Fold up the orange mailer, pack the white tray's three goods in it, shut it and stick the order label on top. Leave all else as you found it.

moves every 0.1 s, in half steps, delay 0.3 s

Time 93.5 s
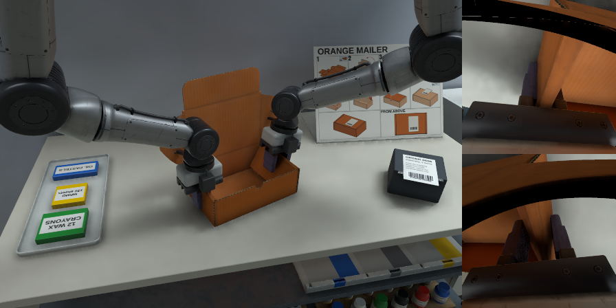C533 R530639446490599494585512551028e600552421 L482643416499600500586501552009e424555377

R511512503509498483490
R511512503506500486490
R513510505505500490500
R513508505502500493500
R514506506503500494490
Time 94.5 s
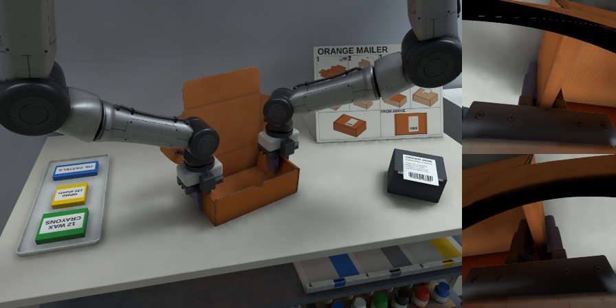C533 R531639447501600501586499552019e597553420 L482643416499600500586501552009e425555377

R506504500502500496495
hold
hold
hold
R501510499501498499500
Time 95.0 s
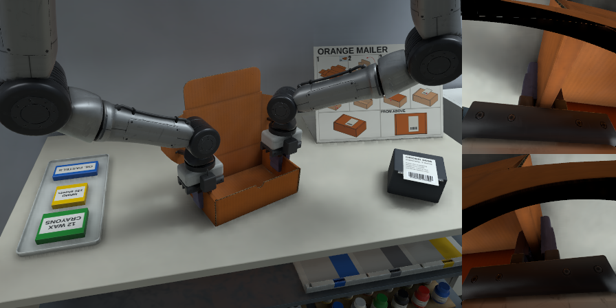C533 R532639447499600500586501552009e599553421 L483643416499600500586501552009e425555377

R500518497502498496500
R500526497
R500530497
R500532497
R502530496
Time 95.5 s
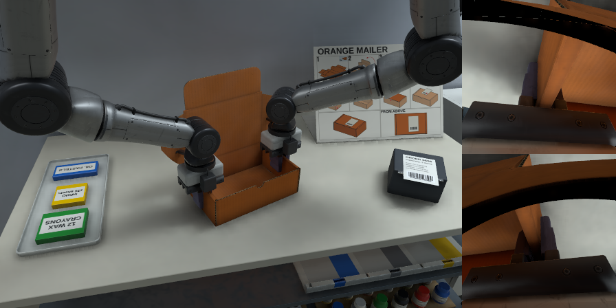C533 R532639447501600501586499552010e598553420 L483643416499600500586501552009e425555377

R502530496
R502530496
R502528496
R503526494
hold
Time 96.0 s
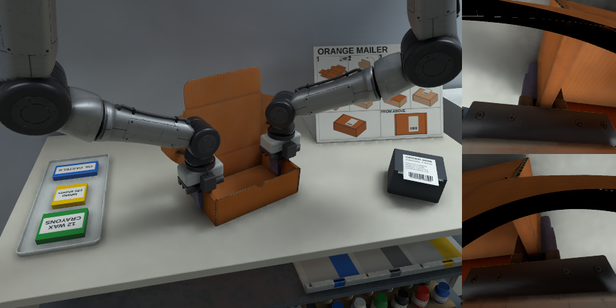C533 R532642448501600501586499552009e596554420 L483643416499600500586501552009e425555377

hold
R503510494499500499500 L499502499500500500500
R503500494499500501517 L499498499500500497517
R503498494
hold
R503500500500498500500 L500498503500498500500
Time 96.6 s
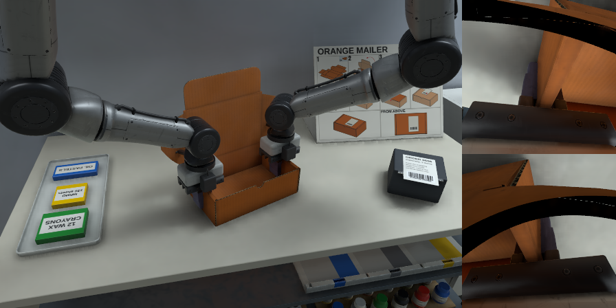C533 R532643448501600501586499552009e596554420 L483643416499600500586501552009e424555377

hold
hold
R500498500500500500504 L500496500500500500504e496496507
R500486500 L499464501e477492505
R501472501 L492430500500500500530e459486497
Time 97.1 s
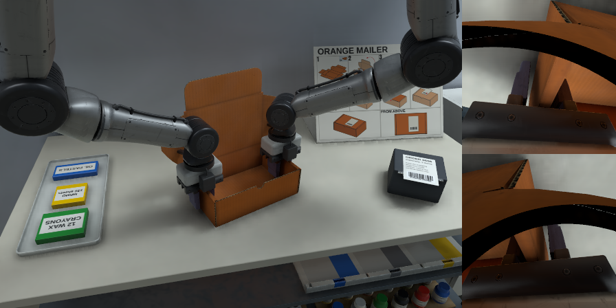C533 R533643447500600500586500552026e597554420 L482643416500600500586500552026e424555377

R501462501 L475416488e444478484
R501456501 L457422477e434472474
R501454501500498500500 L428448458e422466458
R504454502 L404476442500498500537e414458443
R507458502499494499500 L392492443500494500500e419450439
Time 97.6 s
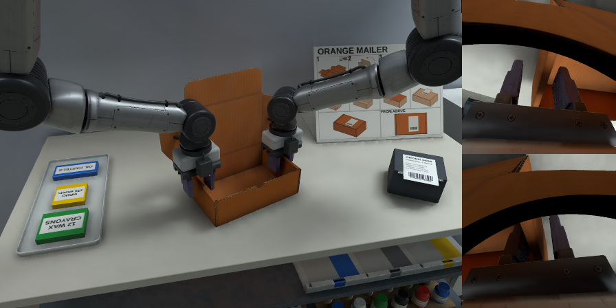C533 R533638447500600500585500552030e600552420 L480630415500600500585500552048e416552376

R511462503499490499500 L387498461499484501500e428446447
R518466511500486500500 L387500502499468501500e442452464
R524470514500480500500 L386502536500452500500e455460482
R528472515500476500500 L388504556500444500500e466468493
R529476514500474500500 L390504564500442500500e476478503
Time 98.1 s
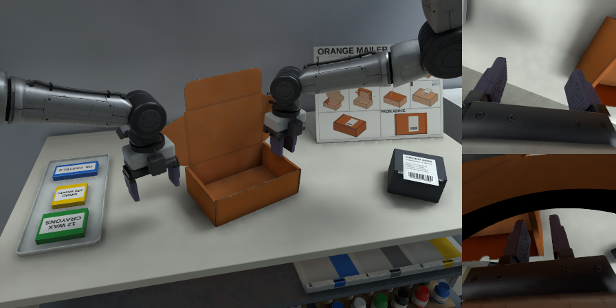C533 R534625448500600500583500556030e606549422 L455623403500600500582500557087e395540362

R532478514500472500500 L405504580500442500500e489492521
R533478515500470500500 L419506595500442500500e503504538
R532476517500470500500 L430508607500442500500e515512551
R532476514500472500500 L436508610501442501500e522516562
R532478514500474500500 L438508607501444501500e527516567
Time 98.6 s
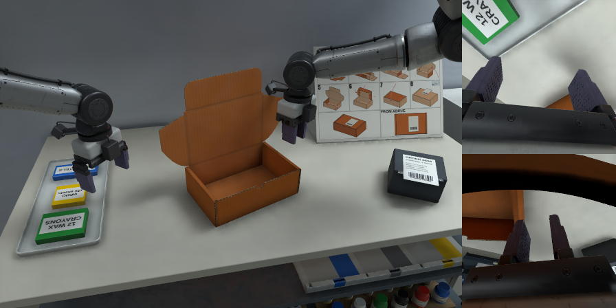C533 R542618451500600500568500573030e615542429 L426623418500600500544500590094e387533362

R529480514500474500500 L443506600500448500500e530514568
R524484511500478500500 L452504580500458500500e526510560
R517488506500484500500 L464504558501468501500e521504549
R508494503 L481504529501484501500e513502526
R503500500497498500500
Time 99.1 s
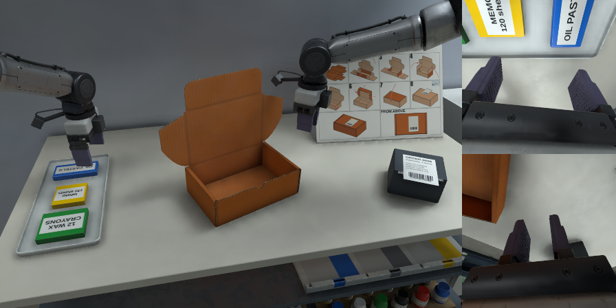C533 R550612455500600501547499588030e623533435 L408625446501600500492500600094e393536378

hold
R500500500500500500500 L500500500
L497504500499500501496
L480522497
L463546493500500500500
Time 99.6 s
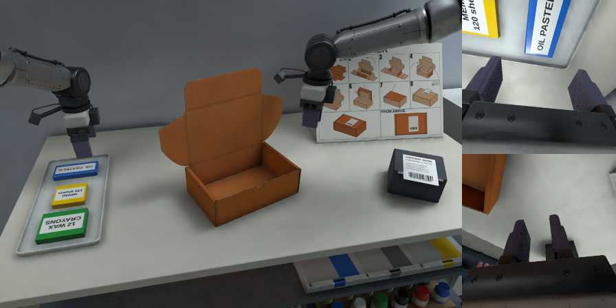C533 R553610456500600499540501592030e625530437 L403626454500600500477500597094e396537385

L454566491
L454574491500500500496
L470564495
L487544498501500501496
L497524500
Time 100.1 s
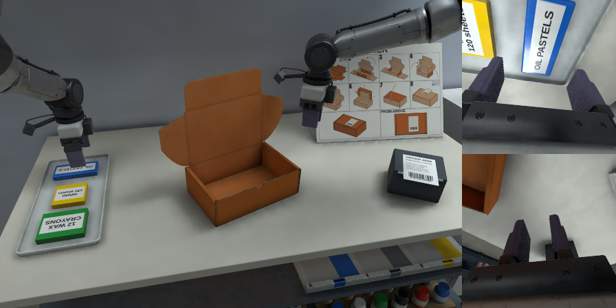C533 R553610456500600500540500592030e625530437 L396635453500600500477500597090e400539388

L499508499501500501496
hold
L500500500500500500496
hold
L500500500500500500496
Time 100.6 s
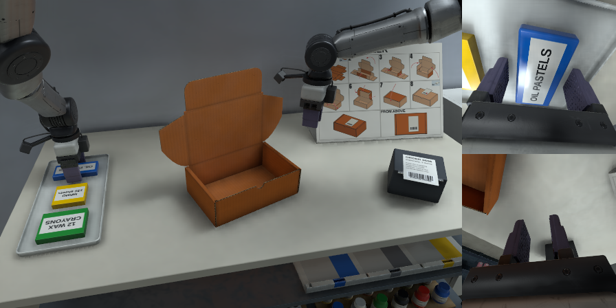C533 R553610456500600500540500592030e625530437 L392646452500600500477500597078e409542396

hold
L500500500500500500496
hold
L500500500500500500496
hold
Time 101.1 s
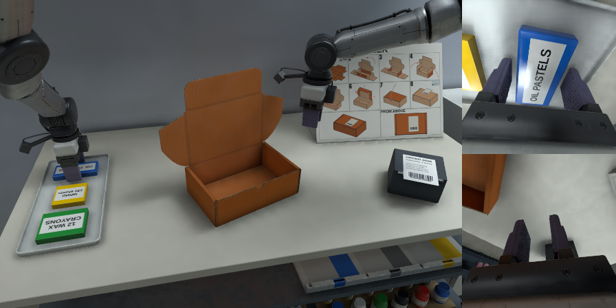C533 R553610456500600500540500592030e625530437 L392646452500600500477500597070e408542396

L500500500500500500496
hold
L500500500500500500496
hold
L500500500500500500496
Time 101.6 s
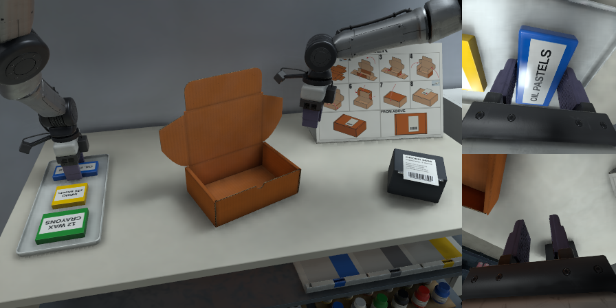C533 R553610456500600500540500592030e625530437 L392646452500600500477500597058e408542396

hold
L500500500500500500496
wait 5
L503500500
hold
hold
hold
L503468497500502500500
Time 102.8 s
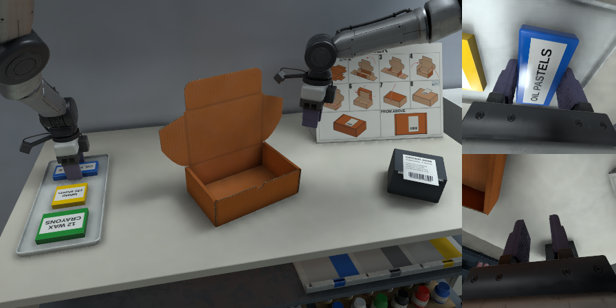C533 R553610456500600500540500592030e625530437 L392646452500600500477500597054e408542396

L510438490500506500500
L528434460500522500500e425476420
L557448435499538499500e436476414
L579464415499550499500e452480416
L587474408499554499500e464484424
L587476402499556499500e471484434
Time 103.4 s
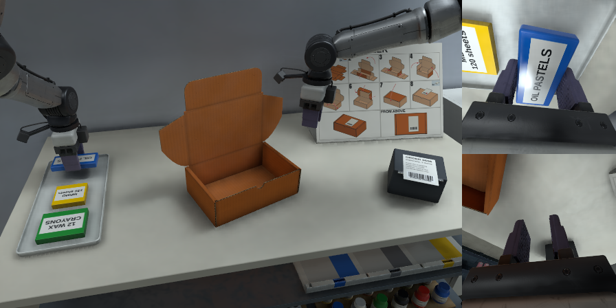C533 R552610456500600500540500592030e625530437 L395636449499600501485499599054e398539384

L588474404499556499500e478484444
L591476410500556500500e487488454
L596478415500556500500e496496463
L603480426499556499500e506506478
L608482434499556499500e516516491
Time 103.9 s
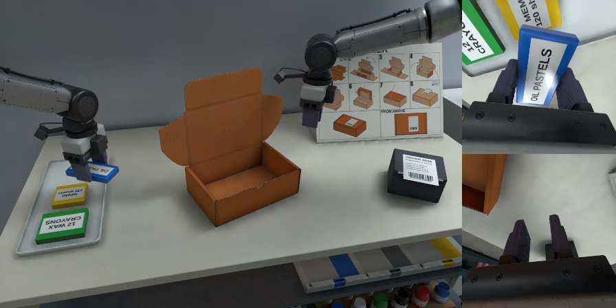C533 R553610456500600500540500592030e625530437 L418627424500600500533500594054e388534365

L612484444500554500500e527524502
L615486456500550500500e536534513
L613492492499534499500e553544530
L611498531499516499500e569552550
L610502559500506500500e581552564
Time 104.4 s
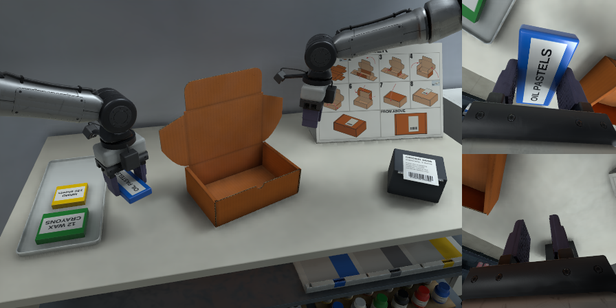C533 R553610456500600500540500592030e625530437 L446622405500600500576500565054e391536360

L608504569e590548567
L604504567e593538567
L598504564e590530561
L582502552e576520549
L561502539e560512537
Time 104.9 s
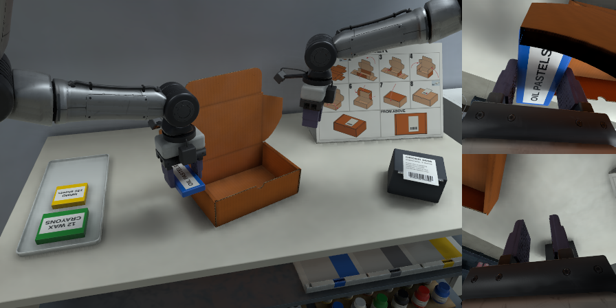C533 R553610456500600500540500592030e625531437 L476622413500600500586500551054e410549373

L533500521
hold
L500500500
hold
L500504500500500500490
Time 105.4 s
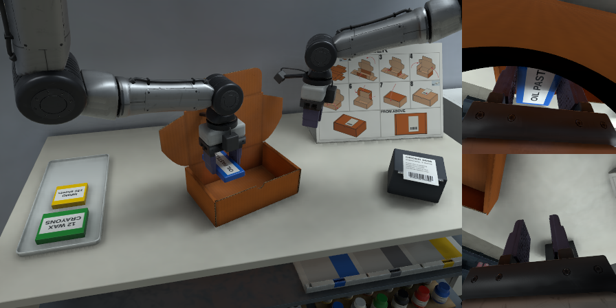C533 R553610456500600500540500592030e625530437 L496622426500600500586500551054e428554385

L500538500
L500578500
L501596499
L501594499e544508506
L500564500e529504508
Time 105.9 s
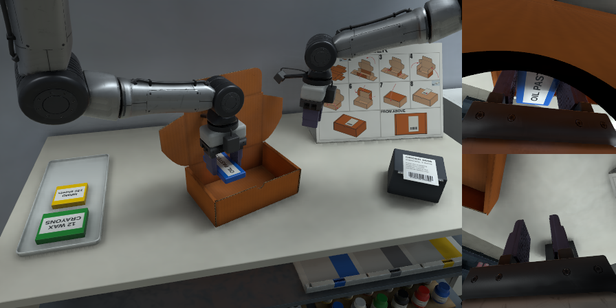C533 R553610456500600500540500592030e625530437 L496626426500600500586500551054e430555385

L499528501500500500510
L497508500500498500509
hold
L500500500500500500500
hold
